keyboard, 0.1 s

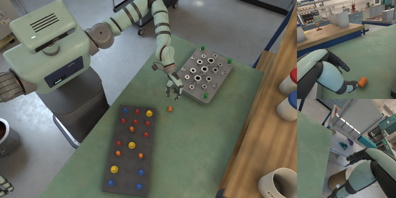R -374 573 114, 0 100 0, 51 0 -86, 81, tips 13 -10 103, 18 89 104, 3 90 105. L 119 838 511, -21 83 -52, -84 12 53, 16, tips 13 -20 104, 13 -59 105, 5 -36 63. Base. Camera 908, 1 86 51, 100 -1 0

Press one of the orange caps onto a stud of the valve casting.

L> f3 k1 q3 j1
